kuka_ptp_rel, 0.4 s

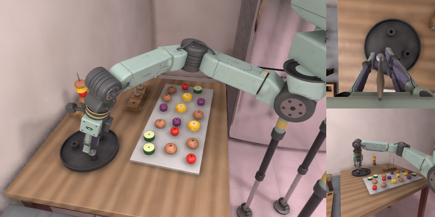R joints 44 101 -84 85 -98 86 62, 878 -43 78, 35 -13 -93, -35 -94 0, 24. Torso joints 614. Base. Camera 730 498 613, -13 -77 -62, -98 18 -2

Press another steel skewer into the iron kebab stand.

PTP_REL {A1 -2.27, A2 6.83, A3 4.80, A4 -7.65, A5 5.49, A6 6.00, A7 -4.93}
GRIP(27.0)
